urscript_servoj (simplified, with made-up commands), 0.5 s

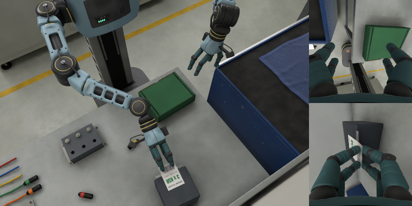R joints 83 15 -92 52 -151 45 72, 792 -132 79, 88 -7 -47, -47 4 -88, 0, tips 19 -7 131, 19 7 131, -19 7 131, -19 -7 131. L joints 107 44 -97 79 -66 86 -49, 551 196 151, 3 -29 -96, 11 -95 29, 100, tips 19 58 131, 19 -58 131, -19 -58 131, -19 58 131. Torso joints 632. Base. Camera 1015 -265 935, -46 23 -86, 51 86 -5
right: servoj([1.4462, 0.2580, -1.6120, 0.9143, -2.6351, 0.7878, 1.2545])
right: rq_move(255)
right: set_thumb([0.019, -0.007, 0.131])
right: set_index([0.019, 0.007, 0.131])
right: set_middle([-0.019, 0.007, 0.131])
right: set_ring([-0.019, -0.007, 0.131])
left: servoj([1.8706, 0.7741, -1.6952, 1.3799, -1.1534, 1.4991, -0.8474])
left: rq_move(27)
left: set_thumb([0.019, 0.058, 0.131])
left: set_index([0.019, -0.058, 0.131])
left: set_middle([-0.019, -0.058, 0.131])
left: set_ring([-0.019, 0.058, 0.131])
set_torso([0.632])
set_base([0.000, 0.000, 0.0000])

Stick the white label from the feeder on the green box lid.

right: servoj([1.4718, 0.2984, -1.6080, 1.0022, -2.6264, 0.8390, 1.2601])
right: set_thumb([0.019, 0.009, 0.122])
right: set_index([0.019, -0.014, 0.118])
right: set_middle([-0.019, -0.014, 0.118])
right: set_ring([-0.019, 0.015, 0.118])
left: servoj([1.8729, 0.7800, -1.6947, 1.3902, -1.1541, 1.4982, -0.8430])
